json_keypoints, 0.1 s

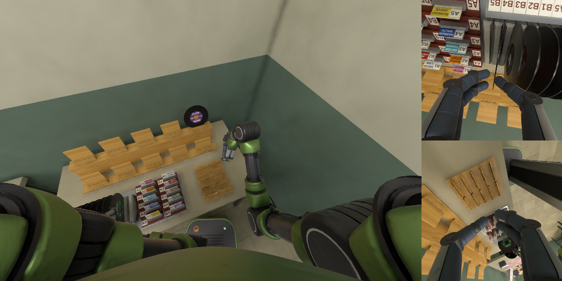R 441 -79 324, -25 28 -93, -97 -8 24, 12, tips 0 -15 145, 12 14 147, -12 14 147. L 201 487 206, 50 8 -86, -31 95 -9, 8, tips 0 13 145, 12 -12 146, -12 -12 146. Base. Camera 103 -1 974, 56 -1 -83, -2 -100 0
{"right": {"points": [471.7, -112.9, 434.7, 456.4, -78.1, 319.8, 425.9, -80.7, 327.4], "thumb": [0.0, -14.8, 145.3], "index": [11.5, 13.6, 147.1], "middle": [-11.5, 14.0, 146.9]}, "left": {"points": [141.4, 477.9, 309.5, 196.8, 500.5, 204.5, 205.5, 473.9, 207.2], "thumb": [0.0, 13.3, 144.7], "index": [11.5, -11.6, 146.1], "middle": [-11.5, -12.2, 145.9]}, "base": [0.0, 0.0, 0.000]}

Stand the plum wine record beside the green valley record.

{"right": {"points": [471.4, -112.5, 434.9, 456.0, -77.8, 320.0, 425.9, -80.3, 327.5], "thumb": [0.0, -14.0, 145.3], "index": [11.5, 13.2, 147.1], "middle": [-11.5, 13.6, 146.9]}, "left": {"points": [181.0, 477.3, 344.1, 237.3, 495.3, 238.5, 244.2, 464.5, 241.7], "thumb": [0.0, 14.4, 145.2], "index": [11.5, -13.3, 146.1], "middle": [-11.5, -14.0, 146.9]}}
